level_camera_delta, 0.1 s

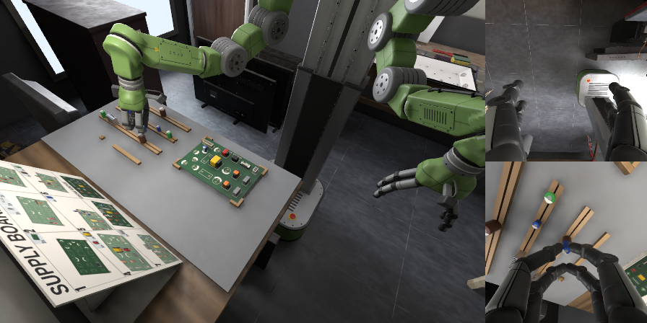R -309 489 549, -18 98 -1, 3 0 -100, 6, tips 19 -11 146, 18 12 146, -18 5 145, -18 -5 145. L 437 461 274, 0 100 0, -82 0 57, 126, tips 18 74 147, 18 -74 147, -18 -74 147, -18 74 147. Base. Camera 579, 4 76 65, 100 -5 0

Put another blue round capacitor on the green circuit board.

R552501481500541500494t500522488i500469482m500472482r500528482 L500500500500500500500 B500500500
